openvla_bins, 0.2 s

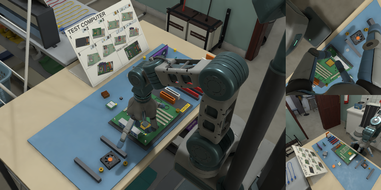R -2 119 1160, 0 70 72, -77 -46 45, 23, tips 0 -22 156, 123 0 139, 0 20 156, -122 0 140. Base. Camera 1070, 1 -70 -72

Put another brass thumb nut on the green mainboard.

116 142 123 129 75 73 29 128 132 126 124 128 131 128 123 126 131 128 130 128 128 128
